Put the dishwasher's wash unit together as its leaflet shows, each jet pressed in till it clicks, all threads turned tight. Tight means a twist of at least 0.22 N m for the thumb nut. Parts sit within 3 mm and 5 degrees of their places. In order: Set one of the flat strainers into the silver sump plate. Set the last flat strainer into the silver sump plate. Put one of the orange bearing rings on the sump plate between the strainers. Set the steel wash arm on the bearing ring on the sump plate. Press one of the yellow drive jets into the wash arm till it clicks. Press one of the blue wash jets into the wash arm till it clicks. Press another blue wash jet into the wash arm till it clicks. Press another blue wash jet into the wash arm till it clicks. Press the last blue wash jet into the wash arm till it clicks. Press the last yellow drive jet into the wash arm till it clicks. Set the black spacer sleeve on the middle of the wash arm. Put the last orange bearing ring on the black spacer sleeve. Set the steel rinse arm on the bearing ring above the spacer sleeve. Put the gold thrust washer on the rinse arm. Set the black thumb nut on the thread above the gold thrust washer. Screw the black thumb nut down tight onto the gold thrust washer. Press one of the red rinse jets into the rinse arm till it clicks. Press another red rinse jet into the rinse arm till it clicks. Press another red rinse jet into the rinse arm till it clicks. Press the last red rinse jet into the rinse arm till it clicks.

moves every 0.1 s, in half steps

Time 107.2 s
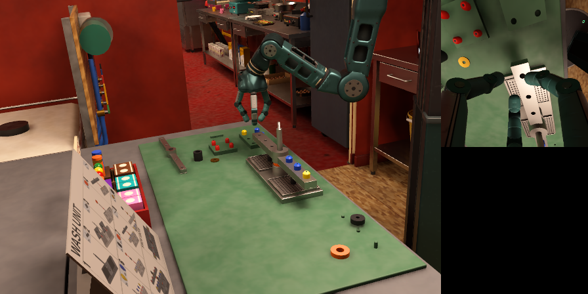C522 R516617604498600498585501447034t500475652i522513652m478513652e589591585

R524524609502526499500
R524530607502526499500
R522538604501526497500
R521548595501526497500
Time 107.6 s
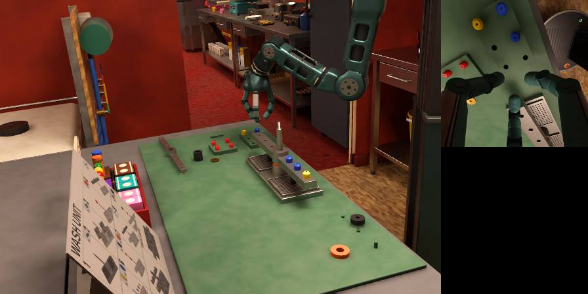C522 R521623626499600499573500432034t500475652i522513652m478513652e590591588

R515554576504524498500
R510554548504518498500
R504540520502510499500
R502520506
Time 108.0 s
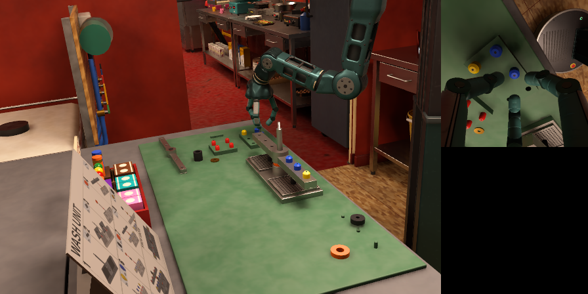C522 R524634637500600499564499423034t500475652i522513652m478513652e589591590

hold
hold
R498502501
R497514499502502499500
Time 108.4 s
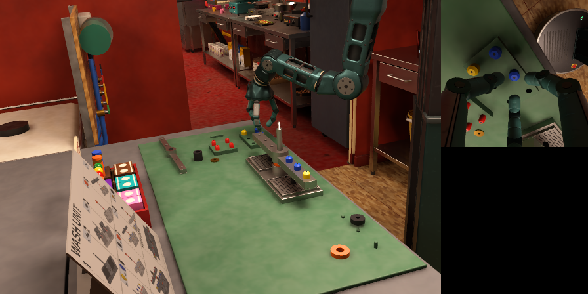C522 R524635637500600500563500423034t500475652i522513652m478513652e590591590

R497526499t500502500i498499500m502499500
R499534498t500505500i496498500m504498500
R500534500
R502522499t500505500i496498500m504498500
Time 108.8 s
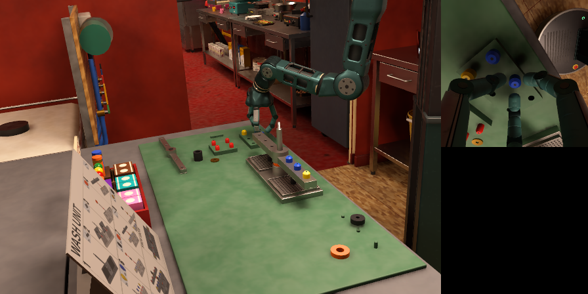C522 R524641637500600500563500422027t500479652i519511652m481511652e590591589

Rt500505500i496498500m504498500
Rt500504500i496498500m504498500
Rt500505500i496498500m504498500
Rt500505500i496498500m504498500
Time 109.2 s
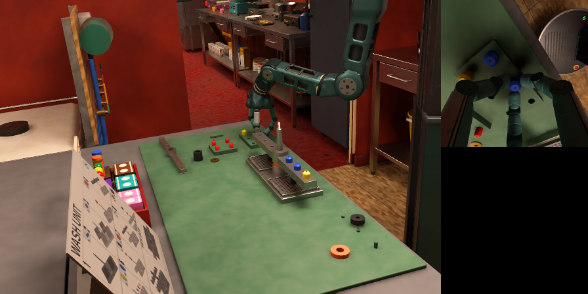C522 R524642637500600500563500422017t500484652i515509653m485509653e591591589

Rt500501500i499500500m501500500
Rt500505497i492495496m508495496
Rt500511493i484491490m515491490
Rt500516491i480488487m520488487
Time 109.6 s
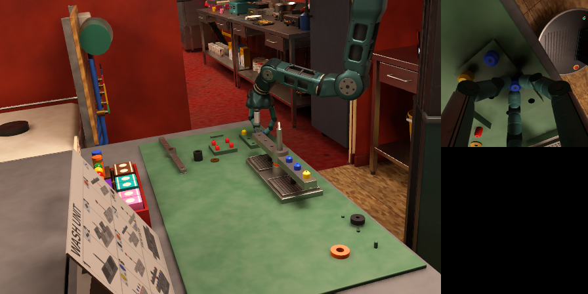C522 R524642637500600500563500422013t500486652i514508652m487508652e591591589

Rt500515492
Rt500514493
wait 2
R499478498
R500454489
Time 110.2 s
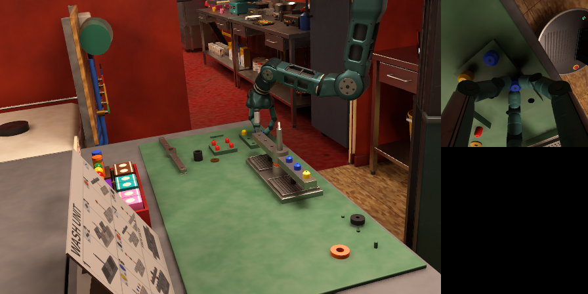C522 R524640637500600500563500422013t500486651i513508652m487507652e591591589

R500440463
R502438434
R503442410
R504450401
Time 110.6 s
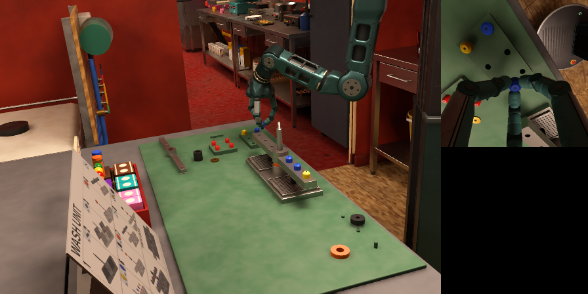C522 R524628625500600501563501422013t500486651i514508652m487507652e592592586

R502458397499500498500
R504462396
R503464394499500498500
R503466394
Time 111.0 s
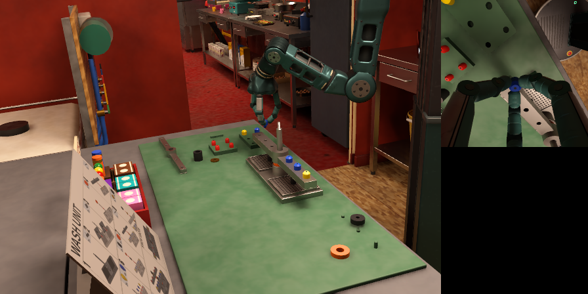C522 R525620604500600501563501422013t500486651i513508652m487507652e594592583

R502468391499500498500
R502472391
R502482391498500496500
R501494400
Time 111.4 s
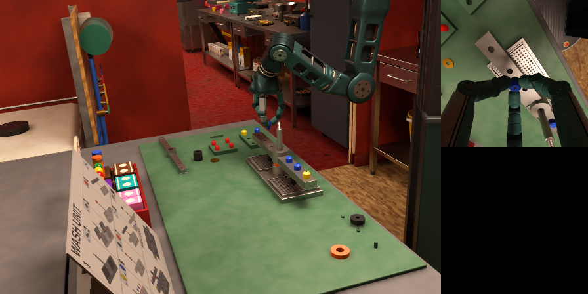C522 R525614582501600502563501422013t500486651i513508652m487507652e590591580

R500516428
R500532459
R502526484
hold
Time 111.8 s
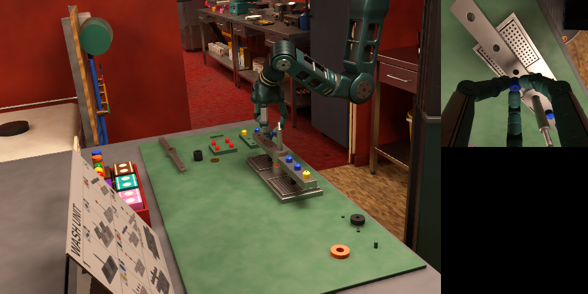C522 R526618571502600501563500422013t500486651i513508652m487507652e590591578

hold
hold
R501516502t500517491i477487485m522488486
R503532503t500523486i470483476m529484477
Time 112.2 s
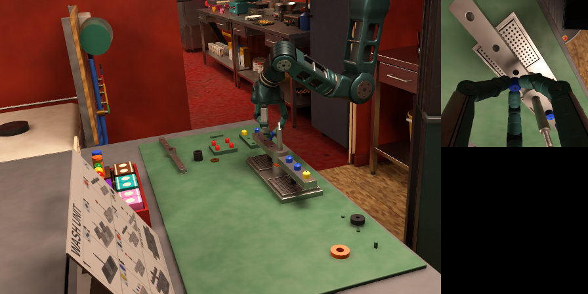C522 R526619572502600501563499422013t500486651i513508652m487507652e590591579

R505534502t500524485i469482475m530483476
R503526501m530483476
R498524501
R497528499
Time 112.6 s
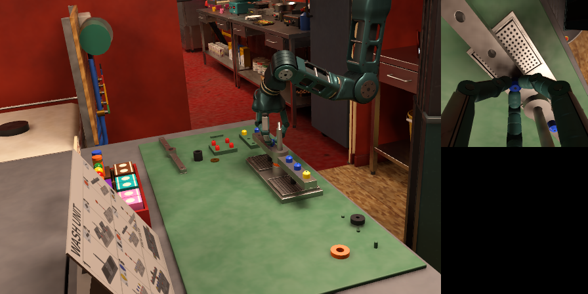C522 R526625572502600501563499422012t500487651i513508652m487507651e593592580

R497530499
R502534499
R502534499
R502530499
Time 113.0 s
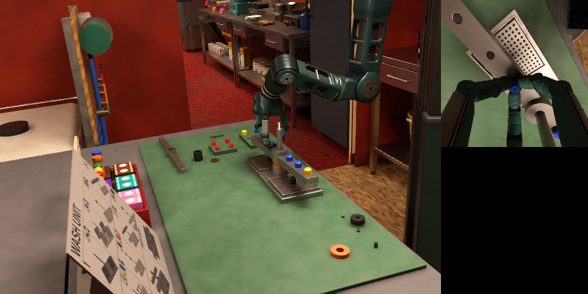C522 R526627572500600501563500422012t500487651i513508650m488507650e594592580

R502520499
R502508499
R502498499
R502490499
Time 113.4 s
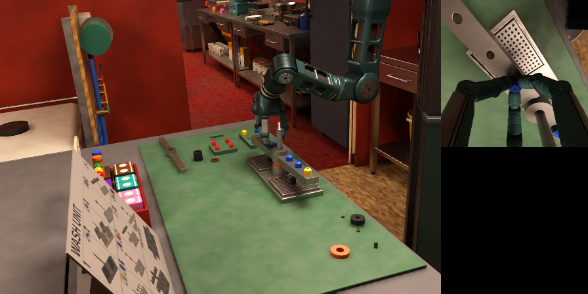C522 R526627572502600501563499422012t500487651i513508651m488507650e593592580

R502488499
R503492501
hold
hold
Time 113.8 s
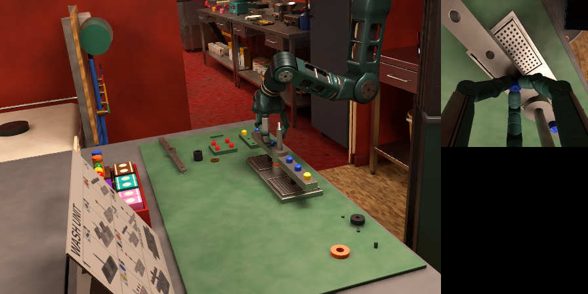C522 R526626572502600501563499422012t500487651i513508651m487507651e593592580

hold
Rt500512494i483490490m517490490
Rt500499500i499500500m501500500
Ri501500500m499500500
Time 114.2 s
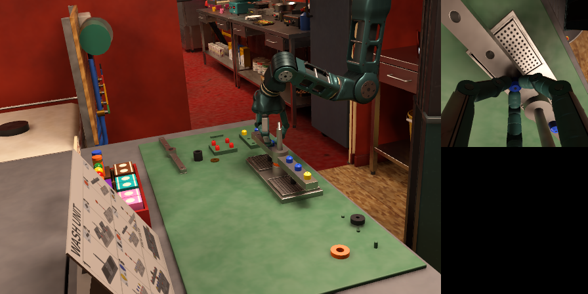C522 R526626572502600501563499422014t500486651i514508652m487508652e593592580

Rt500499499i501501499m499501499
Rt500499499
Rm500500499
hold
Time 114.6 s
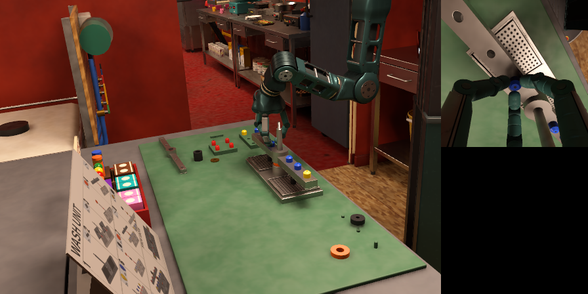C522 R526625572502600501563499422017t500484650i515509651m485508651e593592580

hold
hold
R499482503t500494501i505503501m495503501
R498464510t500492501i506503501m494504501
R497464538500502500500t500493501m494503501
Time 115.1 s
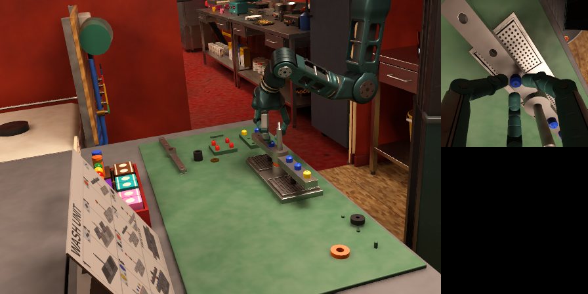C522 R526622573502600501563499422026t500479651i519511651m482510651e592592579

R495476570500504500500t500496501i503502501
R493490592500506500500m498501501
R494502603500506500500
R492512605501506502500
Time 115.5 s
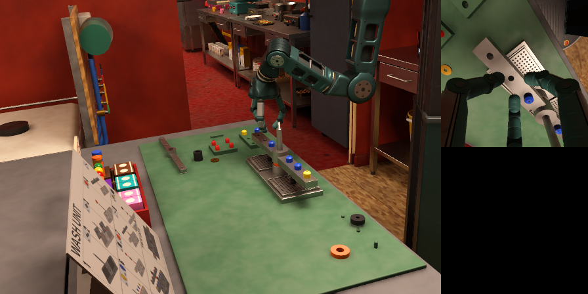C522 R525619589502600500560499420033t500475652i521512652m478512652e592592582

R492516605501506502500
R492518603
R492520603501506502500
R492522603503506501500
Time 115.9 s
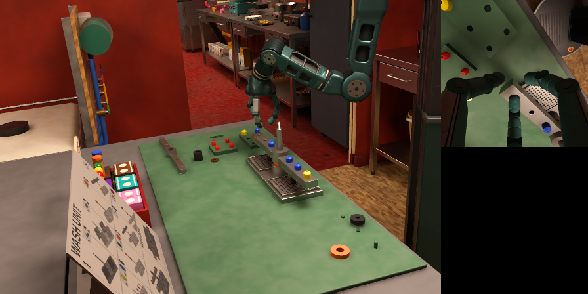C522 R523623611501600500557499418033t500475652i521512652m478513653e591592585

R492522605503506501500
R492524603501506502500
R491526602501506502500
R492528599501504502500
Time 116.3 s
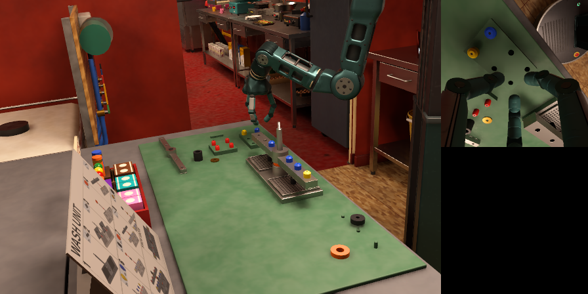C522 R521628632501600499553499415033t500475652i521512652m478513653e586591590

R494528594503504501500
R494528574503504501500
R495526550501504502500
R498518525
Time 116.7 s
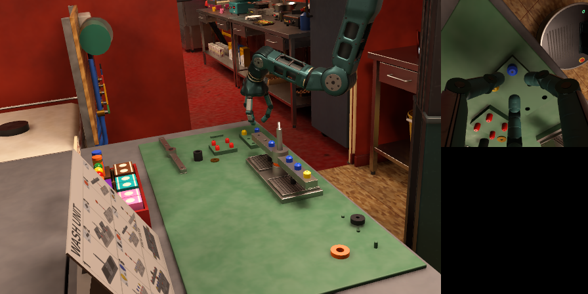C522 R520633648500600500551499414033t500475652i521512652m478513653e582589596

R499506509
hold
hold
R501514497502500499500
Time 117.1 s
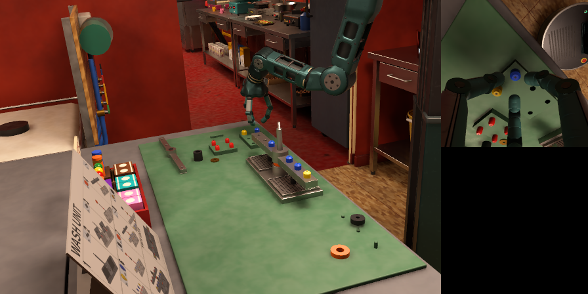C522 R520634649500600500550500414033t500475652i521512652m478513653e582589597

R501530497t500502500i498499500m503498500
R503538497t500504500i496498500m505497500
R502534499t500504500
R502522499t500504500i496498500m505497500
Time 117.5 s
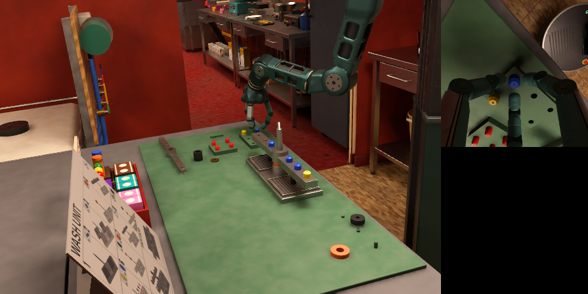C522 R520641649500600500551500414026t500478652i519511652m482510653e583589596

Rt500504500i496498500m505497500
Rt500504500i496498500m505497500
Rt500504500i496497500m505497500
Rt500504500i496497500m505497499
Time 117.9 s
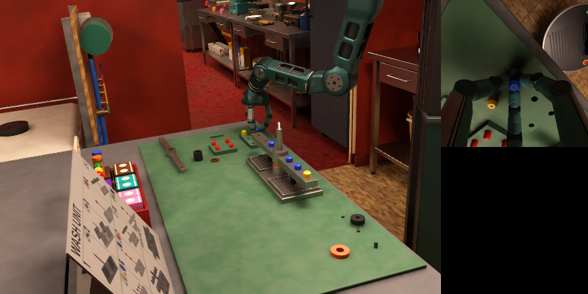C522 R521642649500600501550500414016t500483653i515508653m487508653e583589595

Rt500501499i498499499m503498498
Rt500506497i491495495m510494494
Rt500513493i484491490m517490489
Rt500516492i480488487m521488487
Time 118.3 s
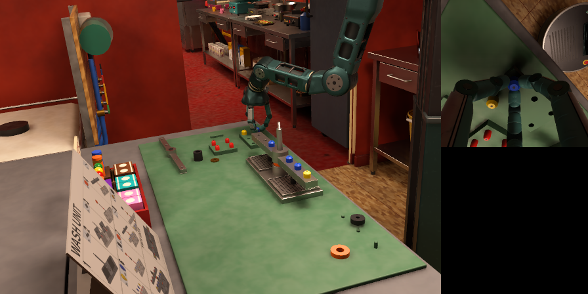C522 R521642649500600500550500414013t500484652i513508652m488507652e583589595

Ri481489488
hold
Rm519489487
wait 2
R500480496
R501460487
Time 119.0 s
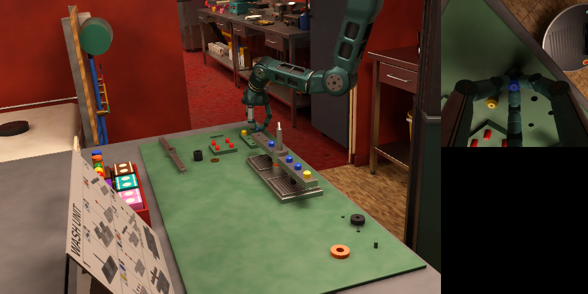C522 R521641649500600500550500414013t500484652i513507652m489507652e583589595

R500450459
R503454429
R502458408
R504460401
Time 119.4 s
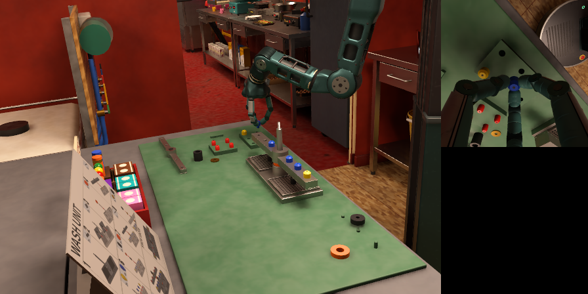C522 R521631636500600501550501414013t500484652i513507652m489507652e586590591

R504462401
R504464401500500500500
R502468402
R503468399
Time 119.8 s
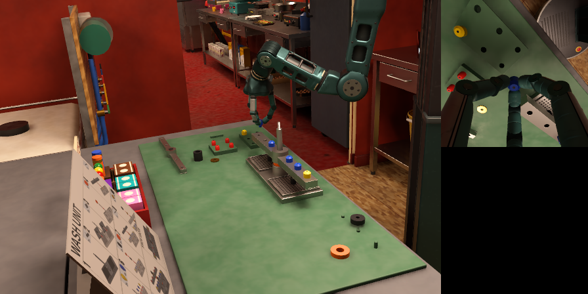C522 R522623616499600502550502414013t500484652i513507652m489507652e590591585

R503470399499500498500
R502470397
R502474397
R503482403
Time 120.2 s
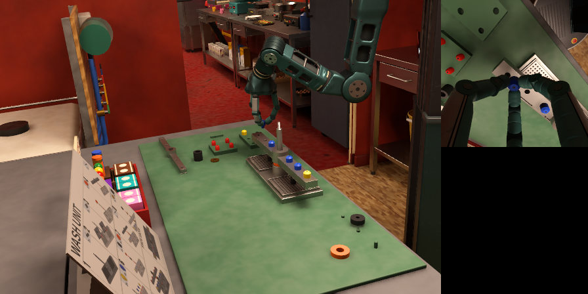C522 R522617595500600502550502414013t500484652i513507652m489507652e589591582

R503500429i482488488m518488488
R499516457i482488488m518488488
R500516480i482488488m518488488
R500506494500500500500i482488488m518488488
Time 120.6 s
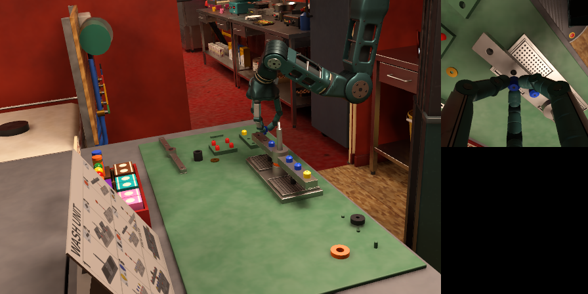C522 R523619584500600502550502414013t500484652i513507652m489507652e589591580

R500500500i482488488m518488488
Ri482488488m518488488
R501504502t500519490i479486485m522486485
R499516503t500525485i471482477m529482477
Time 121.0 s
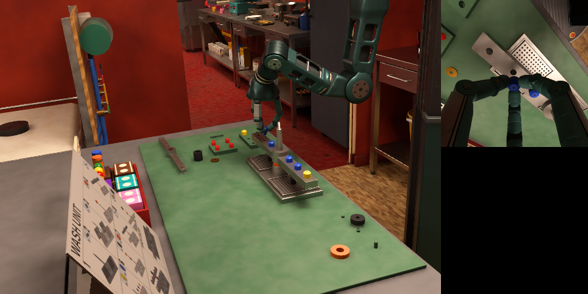C522 R523619584500600502550502414013t500484652i513507652m489507652e589591580

R498528505t500526484i470481476m530481475
R499532503498500501500i470481476m530481475
R501528502i470481476m530481475
R500526500t500520488i476484482m524484482
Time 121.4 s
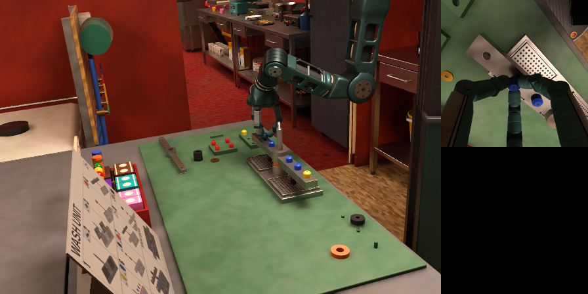C522 R523625585500600501550501414012t500484651i512507651m489506652e592592581

R498528501t500518490i479486485m522486485
R500532500i479486485m522486485
R500534500t500520489i478485484m523485483
R503536501t500522488i474485481m528484479
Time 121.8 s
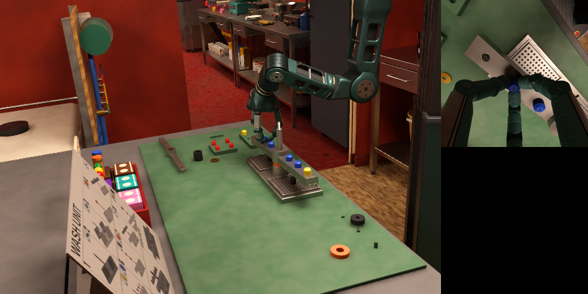C522 R522628584498600501550502414012t500484651i513507651m489506651e593592581

R503530501t500524486i471483478m530483477
R503520501t500525485i470483477m531482476
R501506502
R501494502
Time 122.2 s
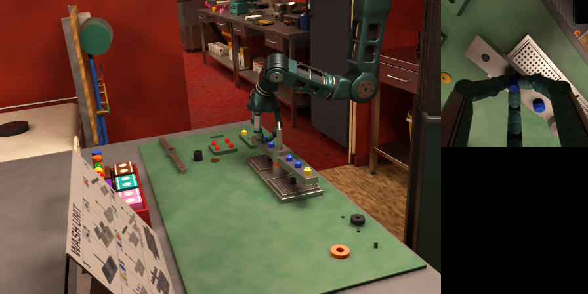C522 R522628585499600501550502414012t500484651i512507650m489506651e593592581

R503486501501500497500
R503484501
hold
hold
